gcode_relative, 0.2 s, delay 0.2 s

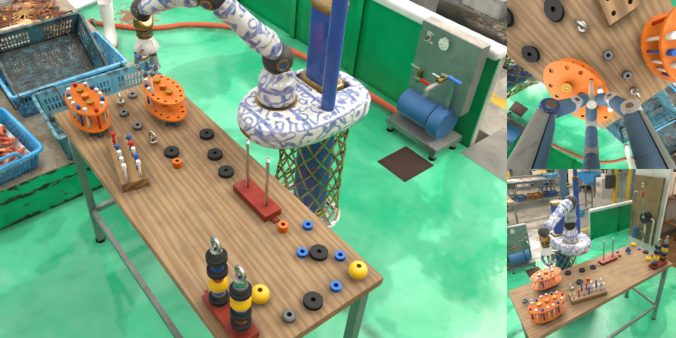R 389 -362 236, 1 1 -100, 27 -96 0, 9, tips 0 -13 145, 11 7 146, -9 5 146. Base. Camera 1097 1301 1326, -44 -60 -67, -82 58 1

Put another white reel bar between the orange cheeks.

G91 G1 X-1.0 Y0.2 Z-29.0 A0.0 B0.0 C0.0 S21.0
